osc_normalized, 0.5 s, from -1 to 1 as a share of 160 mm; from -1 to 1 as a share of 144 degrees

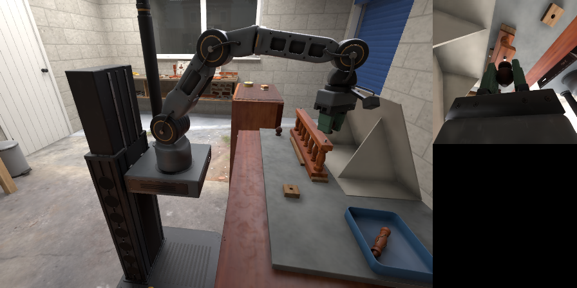R 570 -93 190, 1 0 -100, -87 -50 0, 28. Base. Camera 316 -665 398, -11 89 -44, 99 13 0

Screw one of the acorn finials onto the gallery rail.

[-0.003, -0.003, -0.082, 0.000, -0.005, 0.004, 1.00, 0.000, 0.000, 0.000]
